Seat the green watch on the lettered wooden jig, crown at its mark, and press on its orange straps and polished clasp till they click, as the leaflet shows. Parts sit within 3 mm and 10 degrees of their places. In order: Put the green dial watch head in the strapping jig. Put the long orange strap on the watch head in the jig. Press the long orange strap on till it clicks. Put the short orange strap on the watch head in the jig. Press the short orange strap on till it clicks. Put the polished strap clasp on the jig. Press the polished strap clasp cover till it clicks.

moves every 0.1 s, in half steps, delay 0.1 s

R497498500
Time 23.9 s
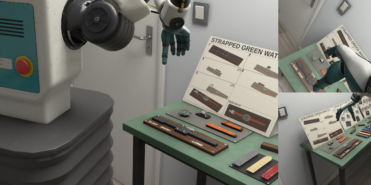C522 R526589556500600500537500593096t515488623i521606624m504606625r487607622l472604602e537484478

B501503498
B505511491
B511522483
B517534474
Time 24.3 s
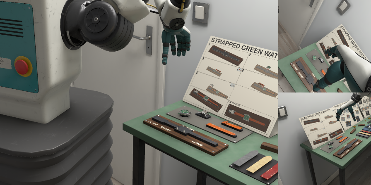C522 R526589556499600501539500592096t515488623i521606624m504606625r487607622l472604602e536484478

B522543467
B526551461
B529556457
B531559454
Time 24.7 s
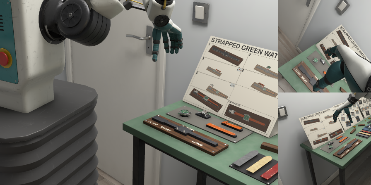C522 R519588564500600500547500588096t515488623i521606624m504606625r487607622l472604602e522483485

B532559453
B531557454
B528554457
B524547463
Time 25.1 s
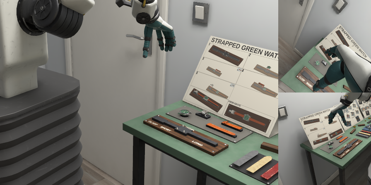C522 R514589572500600500558500582096t515488623i521606624m504606625r487607622l472604602e507484494

B520540469
R500496494 B516531476
B510520485
hold
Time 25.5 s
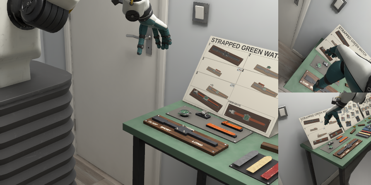C522 R510589581500600500566500576096t515488623i521606624m504606625r487607622l472604602e496485501

hold
hold
hold
hold
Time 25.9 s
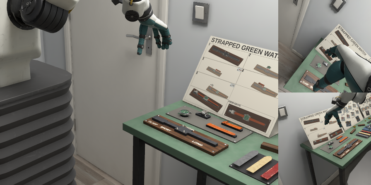C522 R511589580500600501566500575096t515488623i521606624m504606625r487607622l472604602e495485503

hold
hold
hold
hold
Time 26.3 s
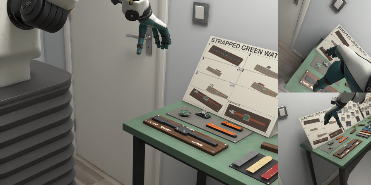C522 R510589581500600500566500575096t515488623i521606624m504606625r487607622l472604602e494484504

hold
hold
Rm500499500
Ri498500500m500485500r500492501l500499501
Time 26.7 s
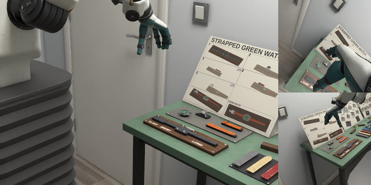C522 R510589581500600500566500575096t515488623i521606624m504606625r487607622l472604602e494484503

Ri496500500m500453485r500462496l502480507
Ri495500500m501445465r502437471l505448498
Rm502459453r502448450l507438471
Ri498500500m502483465r502475452l505460452
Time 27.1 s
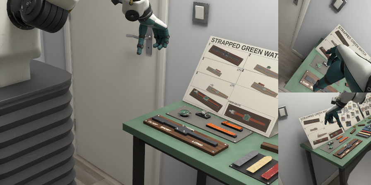C522 R510589581500600500566500575076t515488623i517605624m505553600r488552605l475564607e494484503

Rr501496474l502487464
Rl500500483
Rl500501496
Rr500500498l500501497
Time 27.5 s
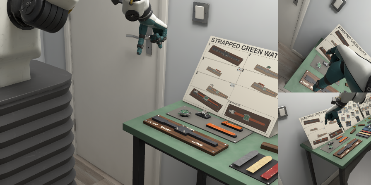C522 R510589581500600500566500575072t515488623i515605624m506543575r490540567l478538562e494484503

R499496502
R502494501501500498500r500500499
R507490501503500497500
R511488499504500495500
R514484499505500497500
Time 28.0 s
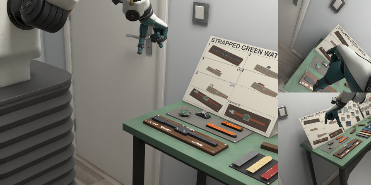C522 R511588581501600501566499575072t515488623i515606624m506543575r490540566l478539560e495485502

R517482499507498495500
R521480497508498494500
R525478495507500492500
R526476494508502494500
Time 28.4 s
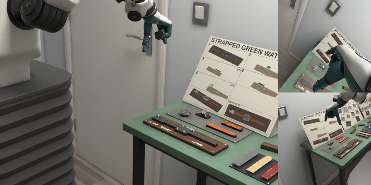C522 R515585580504600506565493576072t515488623i515606624m506543575r490540566l478539560e497488495

R531474492509500492500
R532474491511500491500
R535476488509502489500
R537476485509502489500
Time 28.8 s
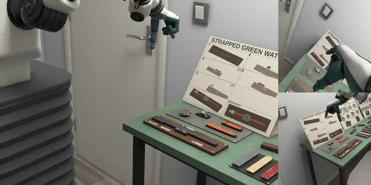C522 R522580579509599512565485575072t515488623i515606624m506543575r490540566l478539560e500495485

R538478483509502489500
R540480482509504489500
R538482480509504489500
R538484477509504489500
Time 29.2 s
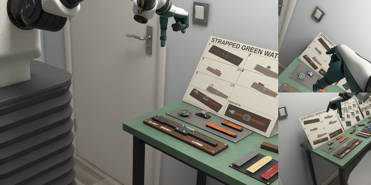C522 R531576575517597518565475572072t515488623i515606624m506543575r490540566l478539560e503506473

R538488477508504491500
R537494476508506491500
R534498476505506491500
R532502478504506493500
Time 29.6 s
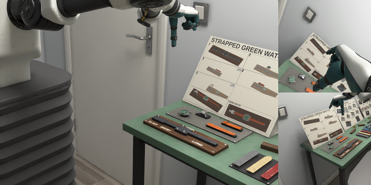C522 R540574570523594524565467568072t515488623i515606624m506543575r490540566l478539560e505523462

R530506478505504494500
R525514480504504495500
R523518483504504495500
R519520487503504497500
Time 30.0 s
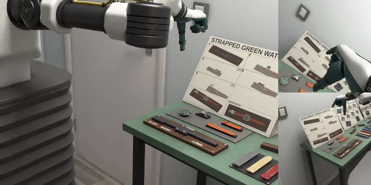C522 R546576565528592526566462565072t515488623i515606624m506543575r490540566l478539560e504544456

R515526492501504498500e482608506
R511528494500504500500e485596514
R508532497499504502500e480598523
R507536498497504503500
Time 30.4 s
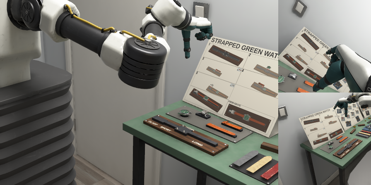C522 R550581562530592527567460563072t515488623i515606624m506543575r490540566l478539560e501566457

R504538498495504503500
R500542500492506506500
R496546502492506509500
R492546503491504511500
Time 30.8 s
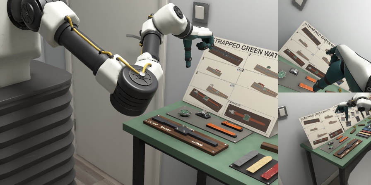C522 R551588561528593524569463562072t515488623i515606624m506543575r490540566l478539560e496586465

R489546501488504511500
R485544503487504512500
R480542504488502514500
R478540507488500514500
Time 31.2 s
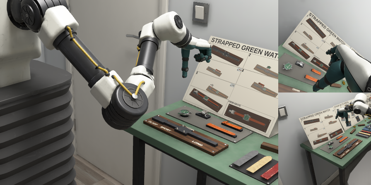C522 R549600560520597515575475562072t515488623i515606624m506543575r490540566l478539560e490600476

R475538507488498514500
R472532510488498514500
R472528510490498512500
R474524512491496511500
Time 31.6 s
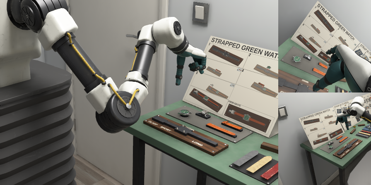C522 R544608561510599507576487564072t515488623i515606624m506543575r490540566l478539560e486608486

R475520510492496509500
R479514509495496509500
R482512508496498507500
R483508507495498506500
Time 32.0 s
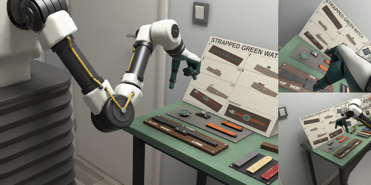C522 R539613563503600502575496566072t515488623i515606624m506543575r490540566l478539560e482612493

R488504505
R493500505499498502500
hold
hold
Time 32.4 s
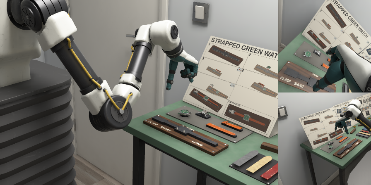C522 R537615564500600500574500567072t515488623i515606624m506543575r490540566l478539560e480614496

hold
hold
R496496502
R495494503
hold
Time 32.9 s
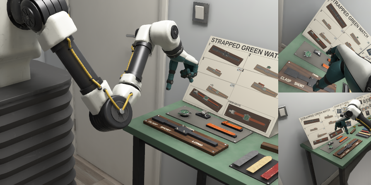C522 R537615564500600500574500567072t515488623i515606624m506543575r490540566l478539560e480614496

hold
hold
B499503501
B498510503
B496517504
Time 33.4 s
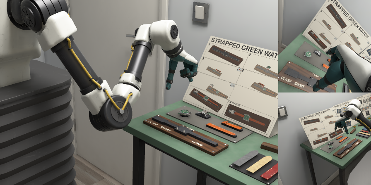C522 R537615564500600500574500567072t515488623i515606624m506543575r490540566l478539560e480614497

B497516503
hold
hold
hold
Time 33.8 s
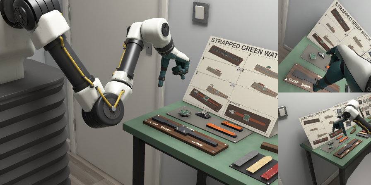C522 R530614569501600500573500568072t515488623i515606624m506543575r490540566l478539560e475614501

hold
hold
hold
hold
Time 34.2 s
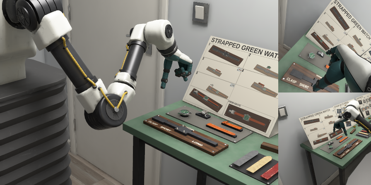C522 R532615567500600500573500568072t515488623i515606624m506543575r490540566l478539560e476614500

hold
hold
hold
R506510511t500503501i500497501
